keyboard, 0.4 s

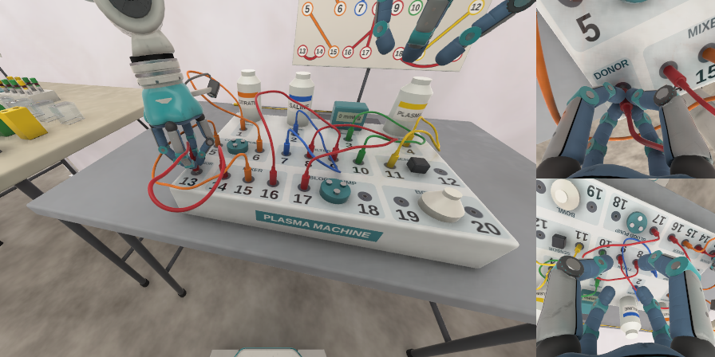R 153 17 228, -10 99 3, -80 -10 59, 40, tips 0 -26 123, 26 0 123, 0 27 123, -26 0 123. L -138 192 269, 10 99 -11, 98 -8 18, 5, tips 0 9 121, 10 0 120, 0 -10 121, -9 0 120. Base. Head 0 41. Camera 1052, 0 66 75, 100 0 0

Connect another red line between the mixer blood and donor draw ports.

L> f5 x5
